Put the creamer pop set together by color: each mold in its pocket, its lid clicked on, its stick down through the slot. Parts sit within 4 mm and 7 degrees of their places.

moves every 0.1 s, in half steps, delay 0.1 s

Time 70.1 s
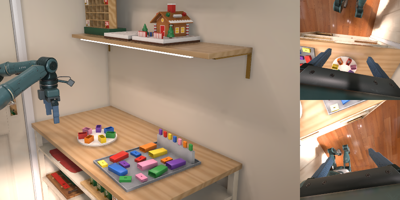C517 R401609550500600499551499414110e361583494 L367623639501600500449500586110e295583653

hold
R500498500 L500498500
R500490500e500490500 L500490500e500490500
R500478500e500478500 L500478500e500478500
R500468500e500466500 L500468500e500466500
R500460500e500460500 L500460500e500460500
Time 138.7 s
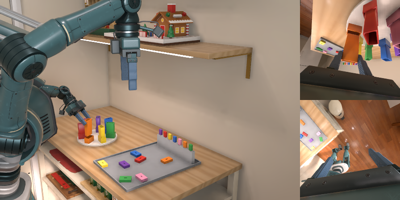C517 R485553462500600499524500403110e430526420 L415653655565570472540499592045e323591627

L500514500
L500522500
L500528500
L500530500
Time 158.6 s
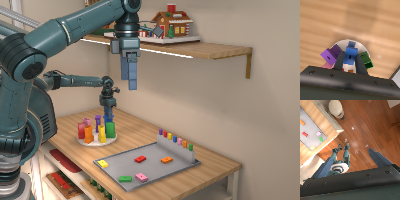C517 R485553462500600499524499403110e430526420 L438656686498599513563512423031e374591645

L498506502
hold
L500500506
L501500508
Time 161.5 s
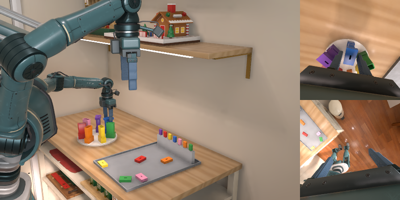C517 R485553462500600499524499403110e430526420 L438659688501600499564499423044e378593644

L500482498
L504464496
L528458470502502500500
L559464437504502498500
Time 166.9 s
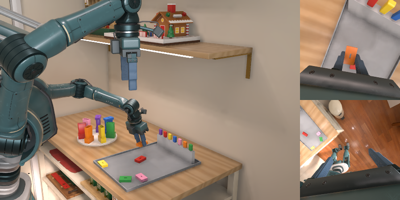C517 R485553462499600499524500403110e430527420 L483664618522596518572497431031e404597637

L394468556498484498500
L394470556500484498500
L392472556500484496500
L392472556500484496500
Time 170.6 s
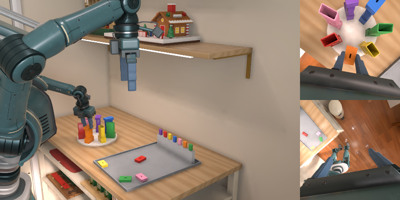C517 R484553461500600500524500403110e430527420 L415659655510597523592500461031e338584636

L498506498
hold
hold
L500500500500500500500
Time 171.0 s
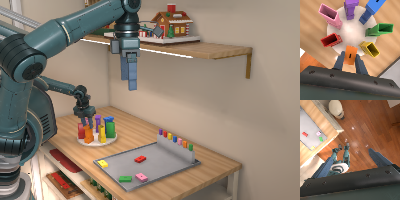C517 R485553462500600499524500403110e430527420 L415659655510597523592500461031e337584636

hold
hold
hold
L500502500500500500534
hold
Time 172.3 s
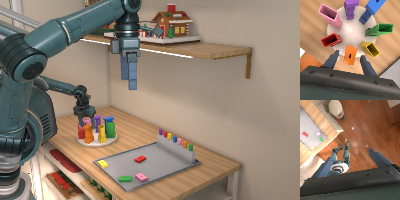C517 R485553462500600499524499403110e430526420 L415657655510597522592499461065e337584636

L529456432498520502500
L545478404498526502500
L548504394498528500500
L548522390498530500500
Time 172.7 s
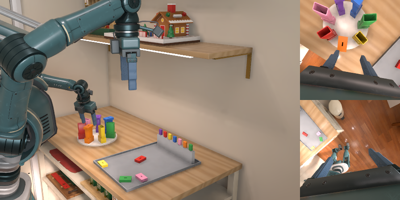C517 R485553462500600499524500403110e430526420 L421650640512597520586500448065e342585639

L548530392500530500500
L546538394500530500500
L544544394500530500500
L542548396500530500500
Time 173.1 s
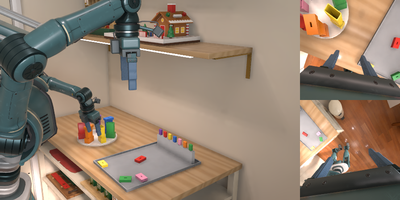C517 R485553462500600499524499403110e430526420 L430655620516597517574500433065e355588643

L543552400500528498500e607538506
L539558407500526498500
L536562417500524498500
L524558442498518500500
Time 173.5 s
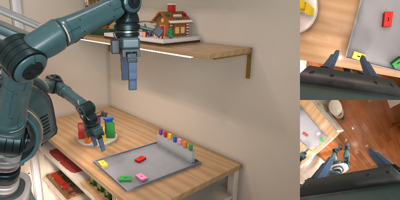C517 R485553462500600499524499403110e430527420 L439668597520597514557500418065e382599643

L512546469500510500500
L505526490
L502510496
L500502500
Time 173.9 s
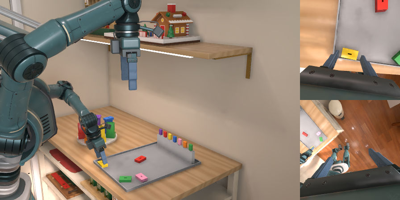C517 R485553462500600499524499403110e430527420 L442676591521597513552501414065e387603642

hold
hold
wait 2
L500498502
hold
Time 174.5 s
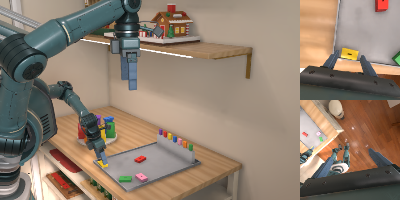C517 R485553462500600499524500403110e430527420 L442676591521597513552500414065e387603642

hold
hold
L498512500
L496522498498502500500
L496524498
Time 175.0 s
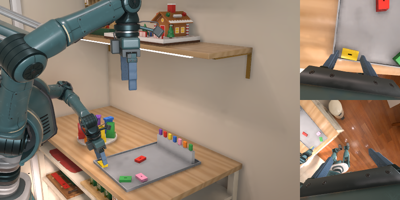C517 R485553462500600499524500403110e430527420 L442678591521597512551500414065e387604642

L498520500
L500512500
hold
hold
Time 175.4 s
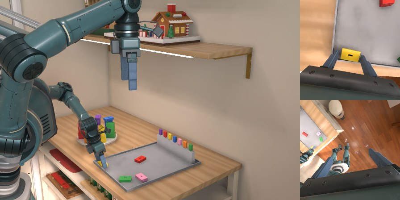C517 R485553462500600499524500403110e430527420 L441681591521597512551500414065e387605641

L500500500500500500460
L500500500500500500460
L500500500500500500460
L500500500500500500460
L500500500500500500490
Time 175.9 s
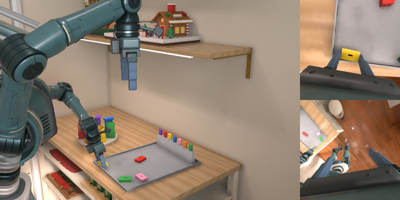C517 R485553462500600499524500403110e430527420 L441681591521597512551500414053e387605641

L500500500500500500490
L500500500500500500490
hold
L500496502
L500478506
L499456518502500498500
L494438549504500498500
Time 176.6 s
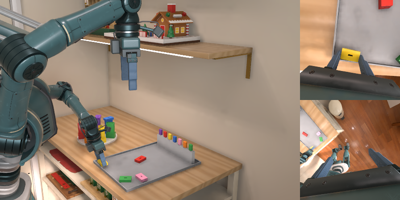C517 R485553462500600499524500403110e430527420 L441676593521597512551500414052e385602642

L486432581504502498500
L484436602504502498500
L484444610506502496500
L485452616508502495500
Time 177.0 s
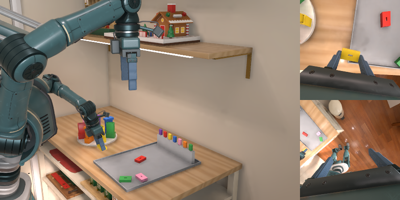C517 R485553462500600499524500403110e430527420 L438663612524596515550501413052e365592644

L483458618508504497500
L481464618506504498500
L483468618506504496500e435482483
L483474614508502495500e449492484
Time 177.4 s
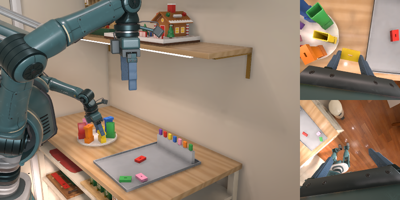C517 R485553462500600499524500403110e430527420 L435656633526595518548503412052e352587642

L484482606508502495500
L488494581506502498500
L492502553
L496504524
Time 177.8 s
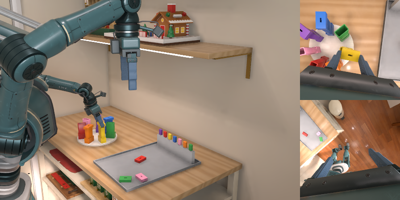C517 R485553462500600499524500403110e430527420 L432653653529593521547506412052e343586639

L499502508
hold
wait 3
L500500498
L500502496
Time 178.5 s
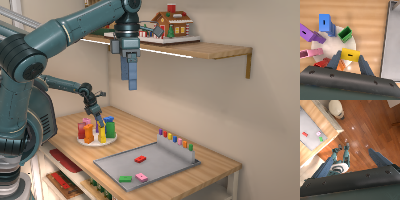C517 R485553462500600499524500403110e430527420 L432654655529593522547506412052e343585639

hold
L500500500
hold
hold
L500506500
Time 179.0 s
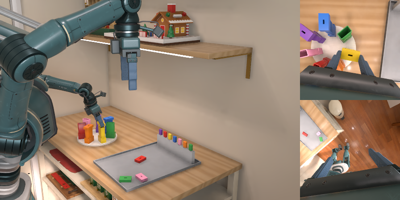C517 R485553462500600499524500403110e430527420 L432654655529593522547506412052e343585639

L498512500
L498512500
L500510500
L500506500
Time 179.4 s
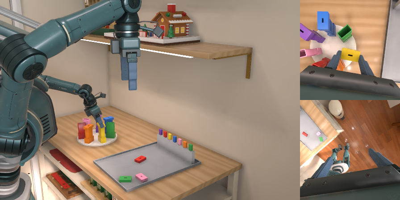C517 R485553462500600499524500403110e430527420 L432656655529593522547506412052e343585639

L500502502502502500500
L500500506
L503500508500500500500
L502502506496500502500
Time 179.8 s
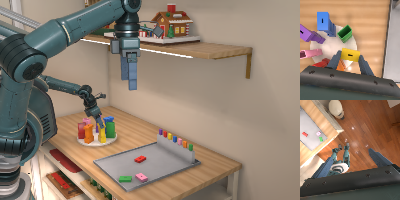C517 R485553462500600499524500403110e430527420 L432656655529593522546507412052e343585639

L502504502492500505500
L500504500488500507500
L500506498485500509500
L500514498487500509500
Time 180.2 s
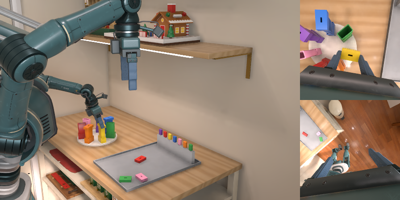C517 R485553462500600499524500403110e430527420 L432657656525596515546502411052e346586640

L500522498
L498528498496500502500
L498538498
L500540500498500502500
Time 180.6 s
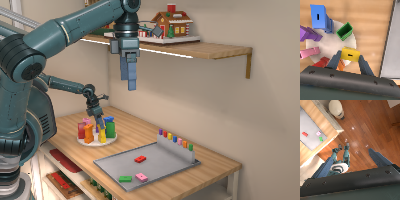C517 R484553461500600500524500403110e430527420 L432658655523597512546500411052e348586641

L498536500
L498524500
L498510500
L500506498
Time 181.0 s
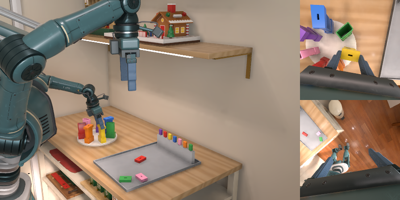C517 R485553461500600500524500403110e430527420 L432658655523597512546500411052e347586641

hold
hold
hold
L500500500500500500500
hold
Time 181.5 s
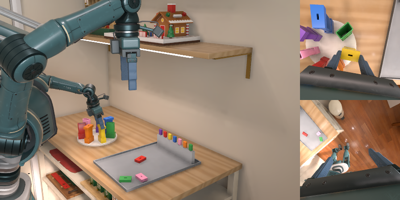C517 R485553462500600499524500403110e430527420 L432658655522597512546500411052e348586641

hold
hold
L500502500500500500513
hold
hold
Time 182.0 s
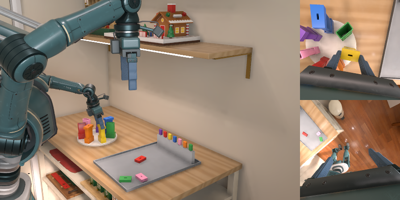C517 R485553462500600499524500403110e430527420 L432659655522597511546500411063e348586641

hold
L500498500
L500482500
L502462496
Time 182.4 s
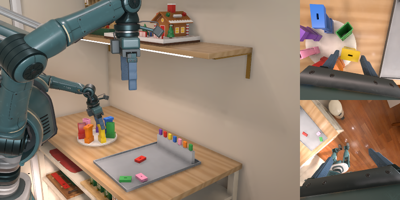C517 R485553462500600499524499403110e430527420 L432657655522597511546500411065e347586640

L515458461498506504500
L534466419498512506500
L548486390499514508500
L549506382499514510500
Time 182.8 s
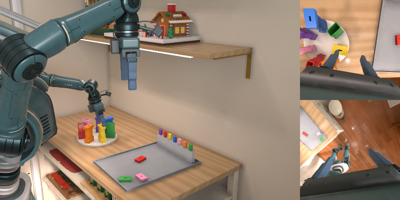C517 R485553462500600499524499403110e430527420 L438650641520598509540501408065e353587642

L547520380499516510500
L547524380499518508500
L549528380499518508500
L549530382499516508500e614528495
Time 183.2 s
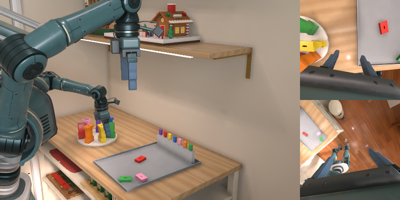C517 R485553462500600499524499403110e430527420 L446654619515599507530503405065e367591644

L547532382497516508500e617526485
L545532384497516508500
L543534384497518508500
L543536384497518508500
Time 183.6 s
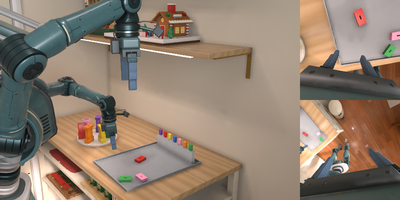C517 R485553462500600499524499403110e430527420 L456661595509600505518503402065e391598642

L545540384496518506500
L545540386496516506500e603530434
L544542390496516506500
L540542397496516506500
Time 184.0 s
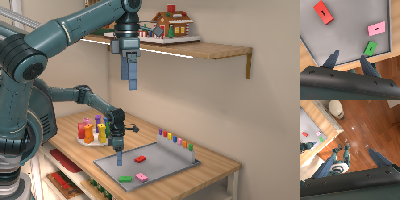C517 R485553462500600499524499403110e430527420 L467670568503600502504502400065e419607626

L530538419496512504500
L518530448498508502500
L510516475
hold
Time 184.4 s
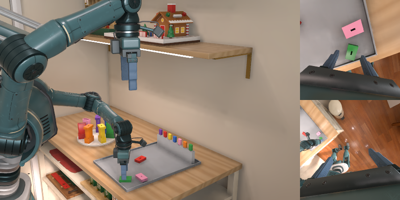C517 R485553462500600499524499403110e430527420 L472677556500600501498501400065e428611616

hold
hold
L500500500
L500502500500500500479
L500510500
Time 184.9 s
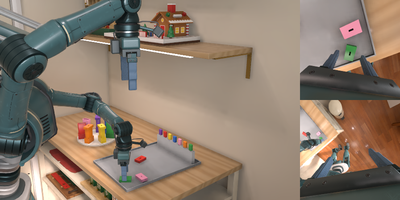C517 R485553462500600499524499403110e430527420 L472677556501600500498500400065e428612616

L500520500500498500500
L500522500
L500520500
L500514500
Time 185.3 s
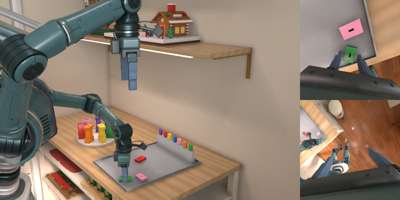C517 R485553462500600499524500403110e430527420 L472680556501600500499500400044e428613615

hold
hold
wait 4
L500498502
hold
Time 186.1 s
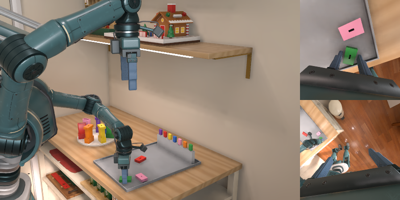C517 R485553462500600499524500403110e430527420 L472681556501600500499500400044e428614615

hold
hold
L500500500500500500460
L500500500500500500460
L500500500500500500460
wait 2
L500502500500500500460
L500502500500500500466
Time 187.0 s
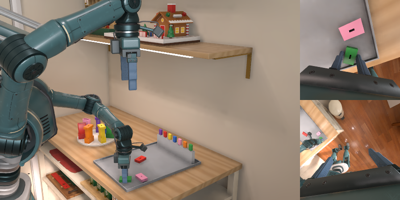C517 R485553462500600499524500403110e430527420 L472681556501600500499500400032e427614615

hold
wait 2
L498496506
L494480521
L488464547500502498500
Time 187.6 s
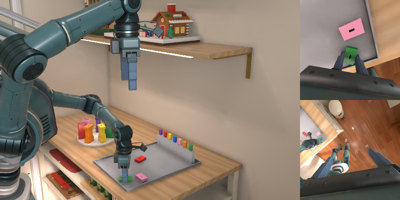C517 R485553462500600499524500403110e430527420 L472681556501600500499500400031e427614616

L478454584502504498500
L473452612502504498500
L467454625504506498500
L466458627504506500500
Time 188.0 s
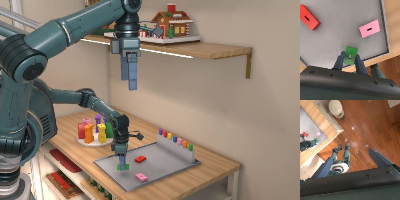C517 R485553462500600499524500403110e430527420 L468672572502600501497501400031e417607627

L466460627504506500500
L468462627504506498500
L468464627504506498500e407460537
L468466627504506498500
